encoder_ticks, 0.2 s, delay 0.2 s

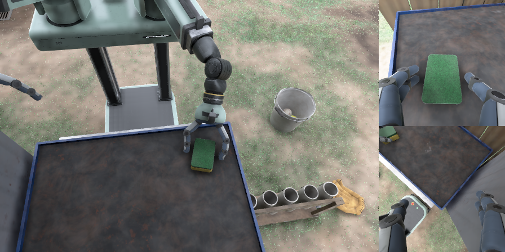R joints 15 113 60 20 -97 36, 558 -219 219, 34 27 -90, 70 -72 5, 126, tips 0 -75 146, 12 74 147, -12 74 147. L joints 19 83 11 37 -47 36, 627 251 31, 70 -23 -67, -31 -95 0, 89, tips 0 54 146, 12 -52 147, -12 -53 147. Torso joints 691. Camera 926 133 706, -50 11 -86, 15 99 4
2218,3337,60,2279,945,2453,126,0,-75,146,12,74,147,-12,74,147,2260,2989,11,2467,1508,2461,89,0,54,146,12,-52,147,-12,-53,147,691

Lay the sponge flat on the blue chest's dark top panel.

2218,3337,60,2279,945,2453,126,0,-75,146,12,74,147,-12,74,147,2261,3073,6,2428,1438,2523,126,0,75,146,12,-74,146,-12,-74,146,691
